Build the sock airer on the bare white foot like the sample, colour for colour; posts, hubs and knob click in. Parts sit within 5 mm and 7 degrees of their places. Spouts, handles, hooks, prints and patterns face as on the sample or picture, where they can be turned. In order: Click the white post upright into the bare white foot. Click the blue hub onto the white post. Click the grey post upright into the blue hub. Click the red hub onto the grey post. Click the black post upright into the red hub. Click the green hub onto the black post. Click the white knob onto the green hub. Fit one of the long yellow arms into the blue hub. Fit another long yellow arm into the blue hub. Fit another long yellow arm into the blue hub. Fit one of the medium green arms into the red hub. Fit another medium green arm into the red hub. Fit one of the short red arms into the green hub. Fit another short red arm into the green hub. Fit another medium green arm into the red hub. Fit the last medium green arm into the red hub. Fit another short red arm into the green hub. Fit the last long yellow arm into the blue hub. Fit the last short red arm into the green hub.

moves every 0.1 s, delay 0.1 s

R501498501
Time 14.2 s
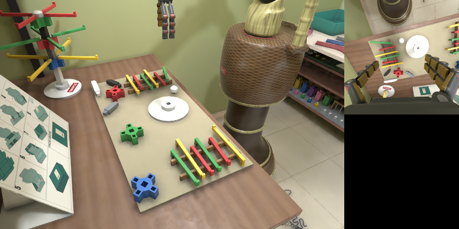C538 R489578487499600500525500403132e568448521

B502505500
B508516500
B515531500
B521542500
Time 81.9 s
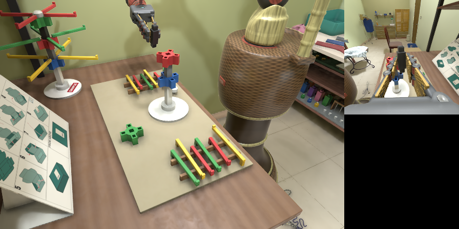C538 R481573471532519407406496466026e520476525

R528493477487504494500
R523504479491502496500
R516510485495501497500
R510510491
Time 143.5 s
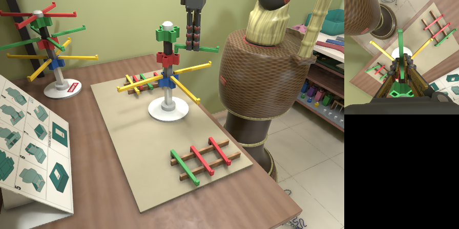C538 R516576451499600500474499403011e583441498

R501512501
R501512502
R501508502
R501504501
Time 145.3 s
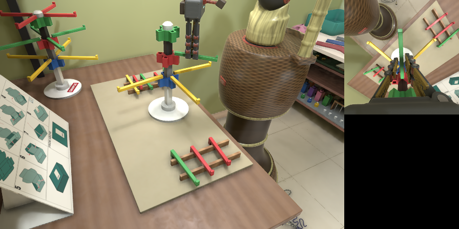C538 R516582451500600500474500403023e579442495

R500480496
R499479489500501500500
R498486480500503500500
R496495472500505500500
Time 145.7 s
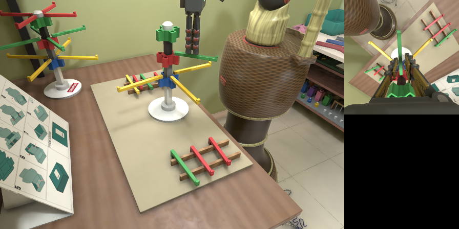C538 R516576449500600500474500403023e581441497

R494508464500508500500
R493520456500512500500
R493531451499516500500
R493536448499518501500
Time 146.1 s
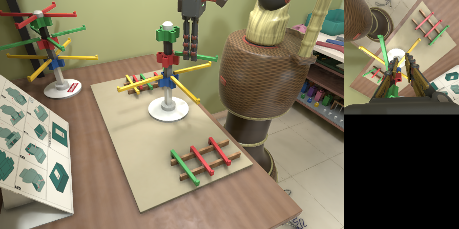C538 R514579434500600501464501407023e575444488

R493538448499519501500
R493538448498519501500
R493539450498519501500
R494540450498519501500
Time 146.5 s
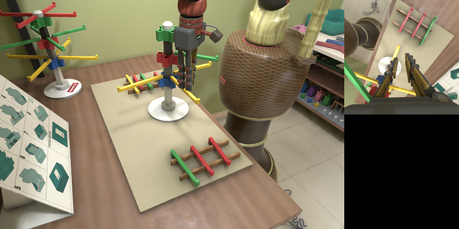C538 R510594413500600501441501419023e563454470

R495542451498519501500
R495543451498519501500
R496543454498517501500
R497542458498513501500
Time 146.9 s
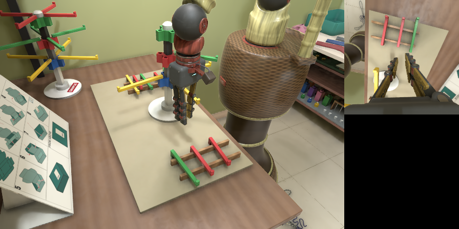C538 R508611392500600500422500437023e555469452

R498537466498509501500
R499530476499506500500
R499521485
R499514493
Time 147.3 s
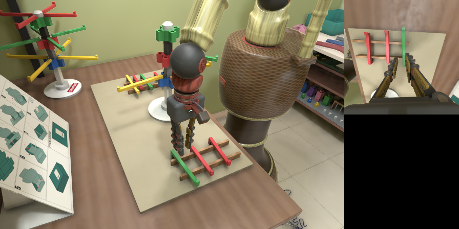C538 R507627377500600500414500449023e550484439

R500507497498500501500
R500503500
hold
R501500501
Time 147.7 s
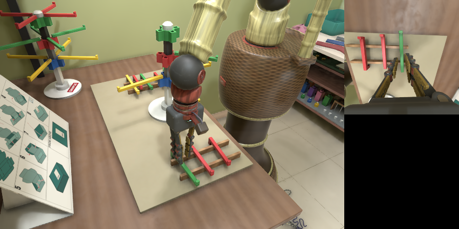C538 R506632375499600499413499450023e549487436

hold
hold
hold
R500508502
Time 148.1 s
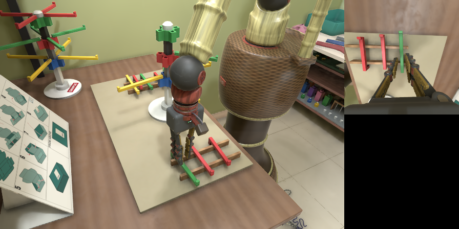C538 R506632375499600499413499450023e549488436

R500517502500501500478
R500522502
R500517500
R501509501
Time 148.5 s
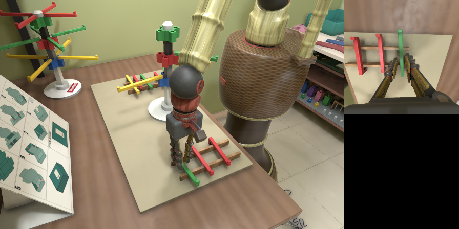C538 R506639375499600499413499451023e548492434

hold
hold
hold
hold
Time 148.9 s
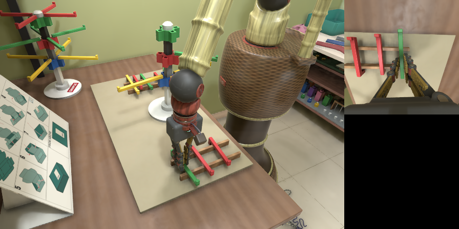C538 R506641375499600499413499451012e547494434

hold
hold
hold
R501489501
R501480502
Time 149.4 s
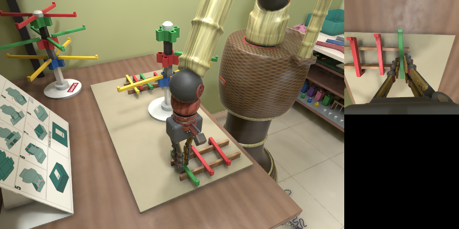C538 R506641375499600499413499451011e547494434

R499469504
R499464509500501500500
R495458519500504500500
R492455530500508499500
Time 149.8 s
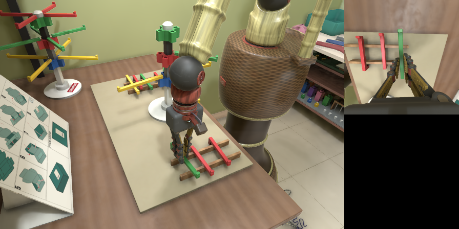C538 R506631376499600498413498451011e549486438

R489453540500514499500
R488452543501519499500
R486452544501521500500
R485453543501521500500
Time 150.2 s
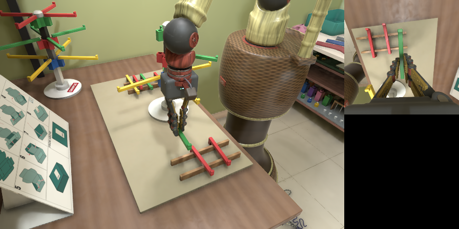C538 R502613390499600498406498467011e551472451

R484453543501521500500
R483452543502521499500
R482451543501521499500
R482452542501521500500
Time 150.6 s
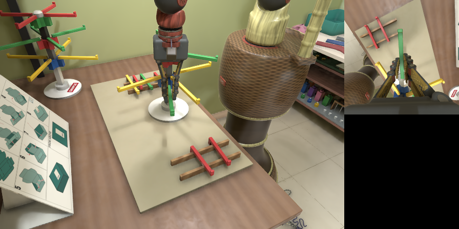C538 R495595407499600498400499495011e555460466

R484457543501519500500
R487462541501515500500
R492474537501510499500
R496485532501505500500
